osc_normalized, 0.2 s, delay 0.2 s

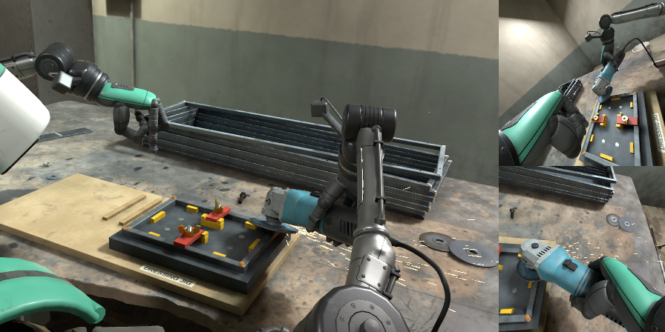R 666 -209 127, -32 36 -88, 90 -18 -40, 29, tips 22 27 123, 18 78 125, 3 66 124, -13 64 120, -27 68 108. L 583 112 215, 24 -24 -94, -69 64 -34, 0, tips 21 -44 80, 18 -45 124, 6 -44 74, -10 -40 66, -23 -38 60. Base. Camera 6 -509 500, 77 53 -35, 59 -80 7

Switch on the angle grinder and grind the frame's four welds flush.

[0.000, 0.000, 0.000, 0.000, 0.000, 0.000, 0.70, 0.000, 0.000, 0.000, 0.000, 0.000, 0.000, 0.000, 0.000, 0.000, 0.000, 0.000, 0.000, 0.000, 0.000, 0.000, 0.000, 0.000, 0.000, 0.000, 0.000, 0.000, 1.00, 0.000, 0.000, 0.000, 0.000, 0.000, 0.000, 0.000, 0.000, 0.000, 0.000, 0.000, 0.000, 0.000, 0.000, 0.000, 0.000, 0.000, 0.000]
